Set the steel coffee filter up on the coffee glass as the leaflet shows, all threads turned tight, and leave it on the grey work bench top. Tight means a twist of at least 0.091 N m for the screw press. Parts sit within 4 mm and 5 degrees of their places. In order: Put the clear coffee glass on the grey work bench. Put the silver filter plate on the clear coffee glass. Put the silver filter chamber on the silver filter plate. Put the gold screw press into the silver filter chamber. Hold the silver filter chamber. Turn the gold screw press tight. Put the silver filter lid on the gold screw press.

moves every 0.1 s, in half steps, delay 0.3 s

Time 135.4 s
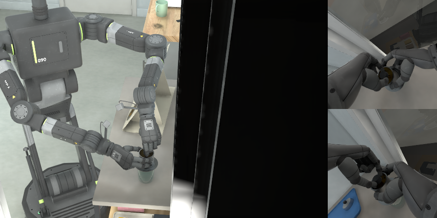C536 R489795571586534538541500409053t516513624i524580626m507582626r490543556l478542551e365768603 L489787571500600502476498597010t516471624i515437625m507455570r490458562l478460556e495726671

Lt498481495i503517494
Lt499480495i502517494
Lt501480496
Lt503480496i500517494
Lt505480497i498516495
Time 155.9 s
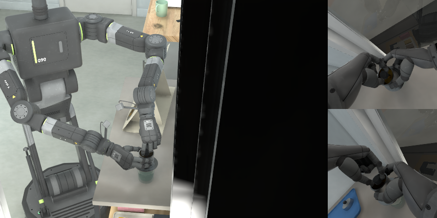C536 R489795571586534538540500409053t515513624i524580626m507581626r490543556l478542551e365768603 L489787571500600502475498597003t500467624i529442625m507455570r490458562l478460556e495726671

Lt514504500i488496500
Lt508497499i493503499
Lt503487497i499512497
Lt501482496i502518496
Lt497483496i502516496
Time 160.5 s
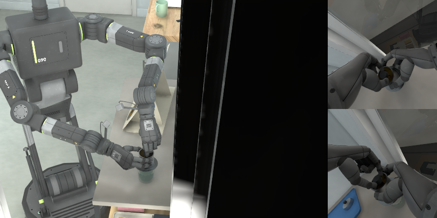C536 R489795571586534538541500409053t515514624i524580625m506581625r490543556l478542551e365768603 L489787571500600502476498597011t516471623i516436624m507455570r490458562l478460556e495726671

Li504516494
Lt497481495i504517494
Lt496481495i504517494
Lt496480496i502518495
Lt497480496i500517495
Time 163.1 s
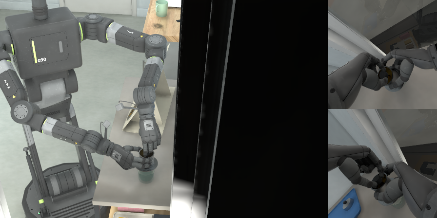C536 R489795571586534538540500408053t516514624i524581625m506582625r490543556l478542551e365768603 L489787571500600502475498597007t513469624i522439625m507455570r490458562l478460556e495726671

Rt500530493 Lt489498499i506495502
Lt488500499i506492502
Lt495501499i502494501
Lt504506499i495493500
Lt512508499i489492500
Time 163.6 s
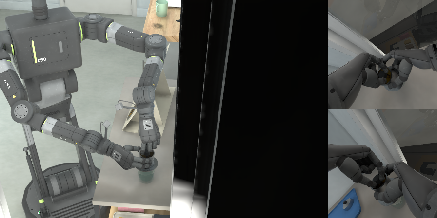C536 R489795571586534538540500409053t516514624i524581626m506582625r490543556l478542551e366768603 L489787571500600502475498597004t504468625i528444624m507455570r490458562l478460556e495726671

Lt515507500i486493500
Lt512502500i490499500
Lt506493498i496507498
Lt502485496i501515496
Lt501482495i502518495
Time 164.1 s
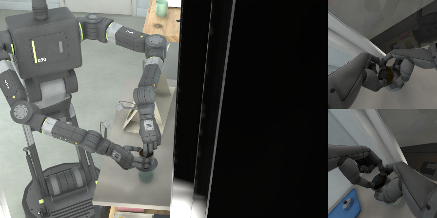C536 R489795571586534538541500409053t515514624i524580625m506582625r490543556l478542551e365768603 L489787571500600502475498597015t511474624i520433625m507455570r490458562l478460556e495726671

Lt497484496
Li503516495
Lt497484496i504516495
Lt497482495i504517494
Lt496482495i504517494
Lt496481495i503518494
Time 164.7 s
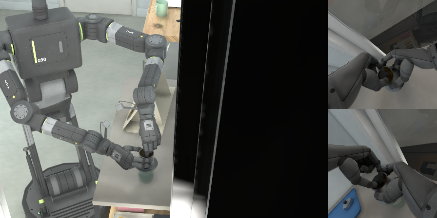C536 R489795571586534538541500409053t515514624i524581625m506582625r490543556l478542551e365768603 L489787571500600502476498597009t515470624i516437625m507455570r490458562l478460556e495726671

Lt496480496i503518495
Li500517495
Lt499480496
Lt490497499i505497501
Lt488499499i507494501
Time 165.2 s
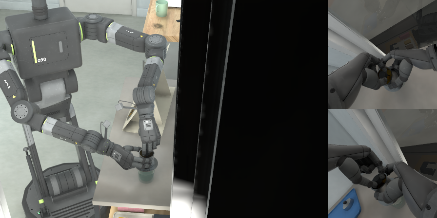C536 R489794571586534538540500408053t515514624i524581626m506582625r490543556l478542551e365768603 L489787571499600502476498597004t511468625i525444624m507455570r490458562l478460556e495726671

Lt489500498i506493501
Lt499503498i499492500
Lt508507499i491492500
Lt514508500i485493500
Lt514504500i488497500
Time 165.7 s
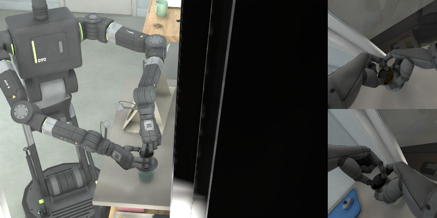C536 R489795571586534538540500409053t515514624i524581625m506582625r490543556l478542551e365768603 L490787571500600502475498597005t500467624i531440625m507455570r490458562l478460556e495726671

Lt508497499i493504499
Lt503488498i499512498
Lt501482496i502517496
Lt498484496i503517495
Lt497484496
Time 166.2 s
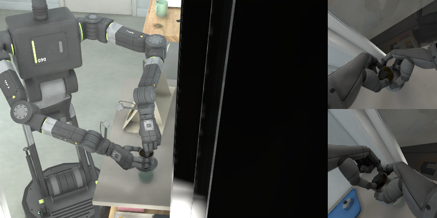C536 R489795571586534538541500409052t515514624i524580625m506582625r490543556l478542551e365768603 L489787571500600502476498597011t516472623i515436624m507455570r490458562l478460556e495726671

Li503516495
Lt497483495i504517494
Lt497482495
Lt496481495i504518494
Lt496480496
Li501518495
Lt498480496i499516495
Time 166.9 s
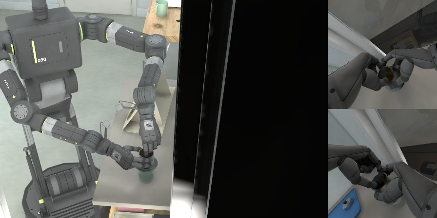C536 R489795571586534538540500409053t515514624i524581625m506582625r490543556l478542551e365768603 L489787571500600502475498597009t514470624i519437625m507455570r490458562l478460556e495726671

Lt490496499i504500501
Lt488498499i506496501
Lt488499498i506494501
Lt497501499i502494500
Lt506506499i494492500
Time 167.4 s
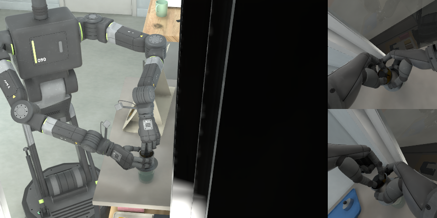C536 R489794571586534538540500408053t515514624i524581626m506582625r490543556l478542551e366768603 L489787571500600502476498597004t507469626i527445624m507455570r490458562l478460556e495726671

Lt513508500i487492500
Lt515507500i486494500
Lt511501499i491500499
Rt502531493m500483496 Lt505491498i497509498
Lt502484496i502516496
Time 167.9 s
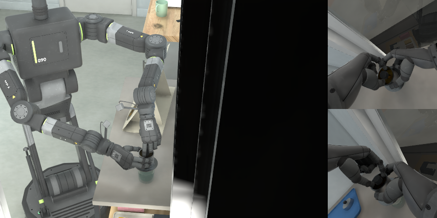C536 R489795571586534538541500409052t515514624i524580625m506582625r490543556l478542551e365768603 L489787571500600502475498597012t506472624i524434625m507455570r490458562l478460556e495726671

Lt501483496i503517496
Lt497484496
Li502516495
Lt496483495i502516494
Lt496482495i503517494
Lt496481495i504517494
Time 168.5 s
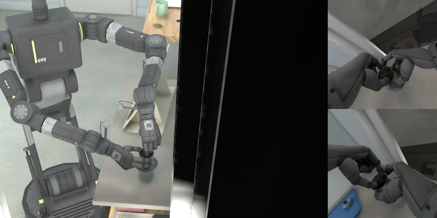C536 R489795571586534538541500409052t515514624i524580625m507582625r490543556l478542551e365768603 L489787571500600502475498597009t516471624i517437625m507455570r490458562l478460556e495726671

Lt496480496i504518495
Li503518495
Lt498480496i501517495
Li499515495
Lt498489498i500506498
Ri498480496 Lt491496499i503496501
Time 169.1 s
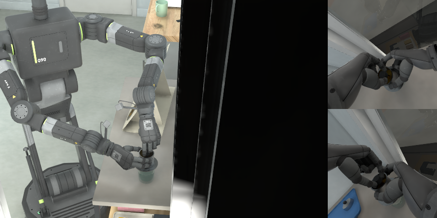C536 R489795571586534538540500408053t515514624i524581626m507582625r490543556l478542551e365768603 L489787571499600502476498597005t512469625i524442625m507455570r490458562l478460556e495726671

Lt487500499i506491502
Lt490501498i504490502
Lt501504498i498490500
Lt510508499i490491500
Lt514507500i487493500
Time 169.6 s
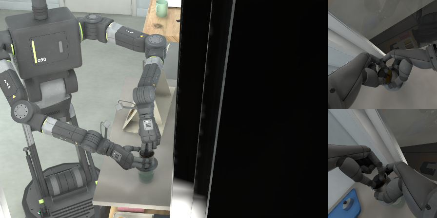C536 R489795571586534538540500409052t515514624i524581625m507582625r490543556l478542551e366768603 L489787571500600502475498597003t503468625i529445624m507455570r490458562l478460556e495726671

Lt498499500i501501500
Lt499499501i501500501m500501502r500501502l500500501
Lt504501500i495498500m499501504r500502504l501501503
Lt509503500i492497500m499501504
Lt506492500i494500500
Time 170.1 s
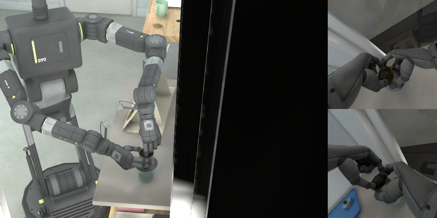C536 R489795571586534538541500409052t515514624i524580625m507581625r490543556l478542551e365768603 L489787571500600502476498597015t510474624i520433625m507455570r490458562l478460556e495726671

Lt502494500i498502500m500500501
Lt501497500i499503500
Lt500501499i499504500
Li500504500
Li500505500
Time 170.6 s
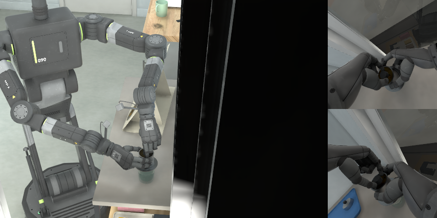C536 R489795571586534538541500409052t515514624i524580625m507581625r490543556l478542551e365768603 L489787571500600502476498597011t515471625i516433625m506457574r490460566l479461559e495726671

Lt501492499i501503499
Lt501486497i501508497m500500497r500500497l500500498
Lt502482496i502512496
Lt502484495m500500497r500500497l501500497
Li502513496m500500497r500500497
Lm500500497r500500497l501499498
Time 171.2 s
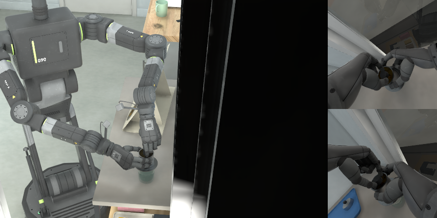C536 R489795571586534538541500409052t515513624i524580625m507581625r490543556l478542551e365768603 L489787571500600502476498597010t515471625i515436625m506456573r490460564l479461558e495726671

Lt501485496m500500497r500500497l500500498
hold
Lm500500497r500500497l500500498
hold
Lm500500497r500499498l500499498
hold
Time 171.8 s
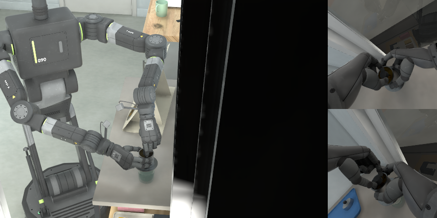C536 R489795571586534538541500409052t515513624i524580625m507581625r490543556l478542551e365768603 L489787571500600502475498597009t515470624i516436625m506456568r491460560l479461554e495726671

Lm500499498r499499499l500499499
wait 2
Lt501492498i501507498m500501502r500500501l500501501
Lt500504500i500496500m500501503r501501502l500501502
Lt500505500i500495500m500501503r501501503
Lm500500503r500500503l501500502
Lt501502500i499498500l501500502
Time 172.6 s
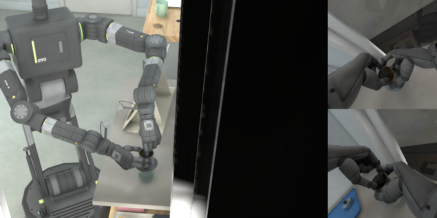C536 R489795571586534538541500409052t515513624i524580625m507581625r490543556l478542551e365768603 L489787571500600502475498597011t515471625i516435625m506456565r490459558l478460553e495726671

Lt502500500m500500502r500500502
Lt501498500i499501500m500500502l500500501
Lt501493499i500506499l500500501
Lt501485497i502514497r500500501l500500501
Lt501482496i503518496
Lt497483496i503516496m500500501r500500501
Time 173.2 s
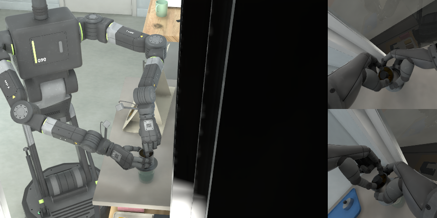C536 R489795571586534538541500409052t515513624i524580625m507581625r490543556l478542551e365768603 L489787571500600502476498597015t516474624i515432625m506457569r491460562l479460556e495726671

Ll500500501
Lt496483495i503516495
Lt496482495i503516494r500500501
Lt496481495i504517494
Lt496480495i504517494m500499501
Lt496479496i503517495
Lt497479496i500516495
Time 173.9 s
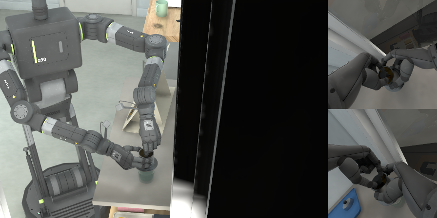C536 R489795571586534538540500409052t515513624i524580625m507581625r490543556l478542551e365768603 L489787571500600502475498597008t515470625i518437625m506457570r491460563l479460557e495726671

Li498514496
Lt490496498i504497501
L504502500t487498498i506494501
Lt488499498i506493501
Lt497501499i500493500
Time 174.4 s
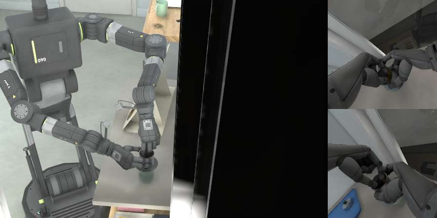C536 R489795571586534538540500408052t515514624i524581625m507582625r490543556l478542551e366768603 L488787571499600502476498597002t511468626i525445624m506456571r491460564l479460557e495726671

Lt507506500i493492500
Lt513508500i487492500
Lt515506500i487495500
Lt510499499i492502500
Rt503531493i499482497 Lt504489498i498511499
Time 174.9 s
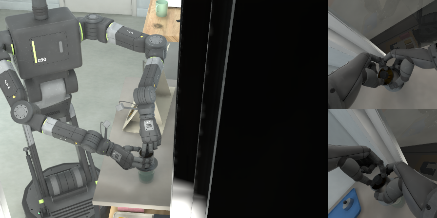C536 R489795571586534538541500409052t515514624i524580625m507581625r490543556l478542551e365768603 L489788571500600502475498597008t502469625i527436625m506456571r491460564l479460557e495726671

Lt502483496i502517496
Lt497483496i503517495
hold
Lt497483496
Lt497482495i503517494
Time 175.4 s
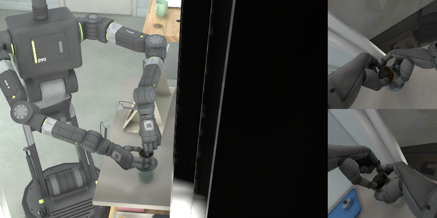C536 R489795571586534538541500409052t516514624i524580625m507581625r490543556l478542551e365768603 L489788571500600502476498597009t516470624i516436625m506456571r491460564l479460557e495726671

Lt497481495i504517494
Lt496481495i504518494
Lt496480496i503518495
Lt497479496i502518495
hold
Lt490495498i504501500
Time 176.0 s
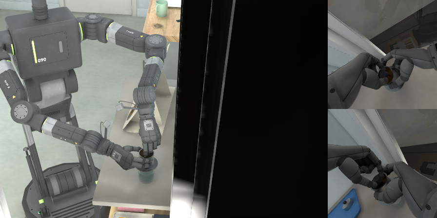C536 R489795571586534538540500408052t516514624i524580625m507581625r490543556l478542551e365768603 L489787571500600502475498597007t513469625i521438625m506456571r491460564l479460557e495726671

Lt489497498i506496500
Lt488499498i506494501
Lt495500499i503494501
Lt504505500i495493501
Lt511507500i488491500
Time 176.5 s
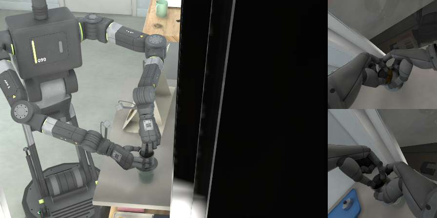C536 R489795571586534538540500409052t516514624i524580625m507581625r490543556l478542551e366768603 L489787571500600502475498597004t502468625i529442625m506456571r491460564l479460557e495726671

Lt515507500i486493500
Lt512502499i490499499
Lt506493499i496507499
Lt502485497i501515497
Lt501482496i502517496
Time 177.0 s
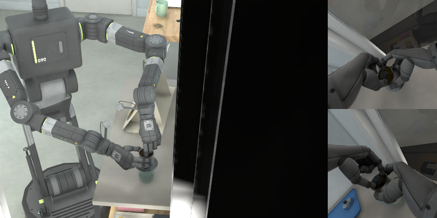C536 R489795571586534538541500409052t516514624i524580625m507581625r490543556l478542551e365768603 L489788571500600502476498597015t515474624i516432625m506456571r491460564l479460557e495726671

Lt498484495i503516495
Lt497483495i503516495
Lt497483495i504516494
Lt497482495i504517494
Lt497481495i504517494
Lt496480496i503517495
Lt497479496i502518495
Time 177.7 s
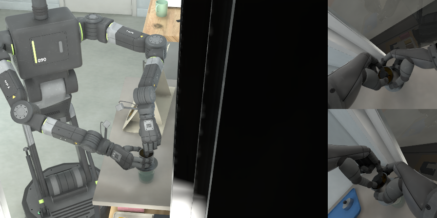C536 R489795571586534538540500409052t516514624i524580625m507581625r490543556l478542551e365768603 L489788571500600502475498597009t515470624i517436625m506456571r491460564l479460557e495726671

Lt498479496i500517495
hold
Lt490497499i504497501
Rt501531493 Lt488499498i506494501
Lt489499498i505493501
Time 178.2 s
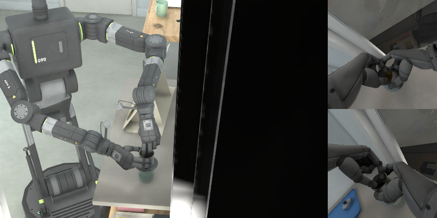C536 R489795571586534538540500408052t516514624i524581625m507582625r490543556l478542551e366768603 L489787571499600502476498597003t511468626i525445624m506456571r491460564l479460557e495726671

Lt499502499i499492501
Lt509507500i492492500
Lt514508500i486492500
Lt514504500i488496500
Lt508497499i493503500
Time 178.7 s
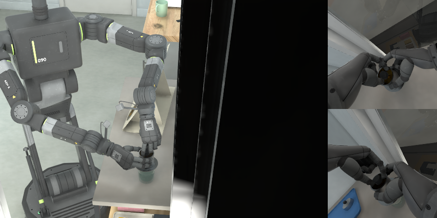C536 R489795571586534538541500409052t516514624i524580625m507581625r490543556l478542551e365768603 L489788571500600502475498597006t501468625i528438625m506456571r491460564l479460557e495726671

Lt503488497i499512497
Lt501482496i502518496
Lt498483495i503517495
hold
Lt497483495
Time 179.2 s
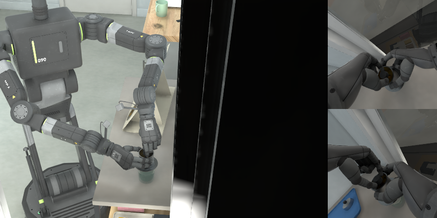C536 R489795571586534538541500409052t515514624i524580625m507581625r490543556l478542551e365768603 L489788571500600502476498597011t516471624i515435625m506456571r491460564l479460557e495726671

Lt497482495i504517494
Lt497481495i505517494
Lt497480495
Lt496480496i502518494
Lt498479496
Li499516495
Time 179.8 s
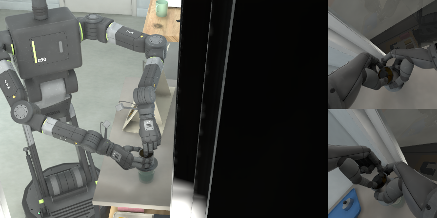C536 R489795571586534538540500408052t516514624i524581625m507582625r490543556l478542551e365768603 L489787571500600502475498597007t513469625i522438625m506456571r491460564l479460557e495726671

Lt491495499i505500501
Lt488498499i506497501
Lt488498498i506495501
Lt496501498i501494500
Lt505506499i494493500
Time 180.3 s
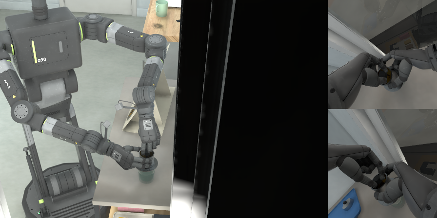C536 R489795571586534538540500408052t516514624i524581625m507582625r490543556l478542551e366768603 L489787571499600502476498597004t507469626i527444625m506456571r491460564l479460557e495726671

Lt513508500i488492500
Lt515507500i486494500
Lt511500500i491500500
Lt505491498i497508498
Lt502483496i502516496
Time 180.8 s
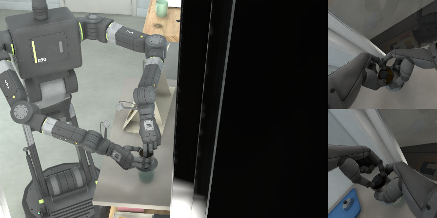C536 R489795571586534538541500409052t515514624i524580625m507582625r490543556l478542551e365768603 L489788571500600502475498597013t509473625i521433625m506456571r491460564l479460557e495726671

Lt501482496i503517496
Lt497484496
Lt497484495i503516495
Lt496483495i503517494
Lt496482495i503517494
Lt496481495i503517494
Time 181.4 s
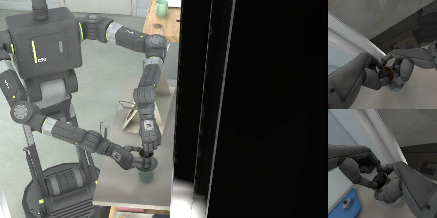C536 R489795571586534538541500409052t516514624i524580625m507582625r490543556l478542551e365768603 L489787571500600502475498597009t515470625i516436625m506456571r491460564l479460557e495726671

Lt496480495i503517494
Lt496479496i502518495
Li500517495
Lt499480496
Lt490497499i505496501
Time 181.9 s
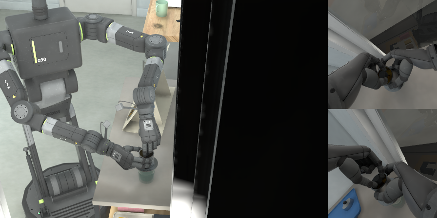C536 R489795571586534538540500408052t516514624i524581625m507582625r490543556l478542551e365768603 L489787571499600502475498597006t512469625i523440625m506456571r491460564l479460557e495726671

Lt488499498i507493501
Lt490500498i505491501
Lt501504499i498492501
Lt510507500i490492500
Lt515508500i486493500
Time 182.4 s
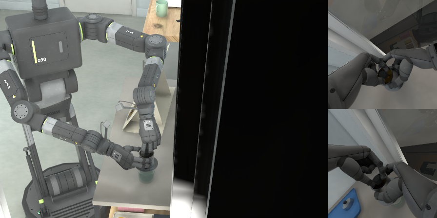C536 R489795571586534538540500409052t516514624i524581625m507582625r490543556l478542551e366768603 L489788571500600502475498597004t501467625i530441625m506456571r491460564l479460557e495726671

Lt512503500i488497500
Lt507495498i495505499
Lt503486497i500514497
Lt501482496i502518496
Lt497484496i502516496
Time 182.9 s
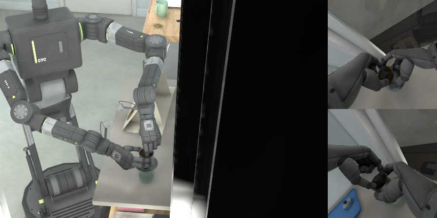C536 R489795571586534538541500409052t515514624i524581625m507582625r490543556l478542551e365768603 L489788571500600502476498597015t515474625i516432625m506456571r491460564l479460557e495726671

Lt497484496i503516495
Lt497483495i504516494
Lt497482495i504517494
Lt497481495i504517494
Lt496480495i503517494
Lt496480496i502518495
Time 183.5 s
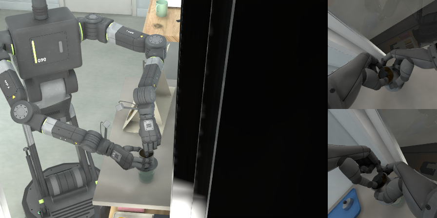C536 R489795571586534538540500409052t516514624i524581625m507582625r490543556l478542551e365768603 L489787571500600502475498597009t515470625i518437625m506456571r491460564l479460557e495726671

Lt498480496i500517495
Lt499480496i499515495
Lt490496499i504498501
Lt488499498i506494501
Lt489500498i506492501
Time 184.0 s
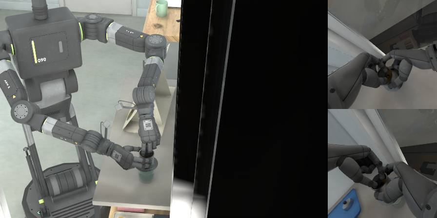C536 R489795571586534538540500408052t516514624i524581625m507582625r490543556l478542551e366768603 L488787571499600502476498597002t511468626i525445624m506456571r491460564l479460557e495726671

Lt498502499i500492500
Lt507507500i492492500
L496498502t513508500i486492501
Lt515506500i487495501
Lt509499499i492502500
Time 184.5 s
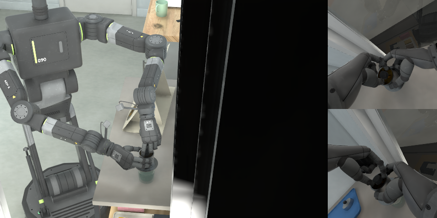C536 R489795571586534538541500409052t516514624i524581625m507582625r490543556l478542551e365768603 L489788571500600502475498597006t501468624i530438624m506456571r491460564l479460557e495726671

Lt504489498i498510498
Lt502483496i502517496
Lt497483496i503517495
hold
Lt497484496
